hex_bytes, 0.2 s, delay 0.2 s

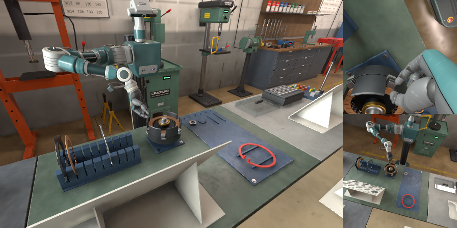R -115 414 729, 74 40 -54, -25 91 32, 5, tips 15 33 124, 15 62 126, 6 44 74, -10 40 66, -21 39 60. Base. Camera 524, 1 49 87, 100 -2 0

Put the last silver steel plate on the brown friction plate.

80678F7A77647CA784F37800800800800800800800800800800800800800800800800800800
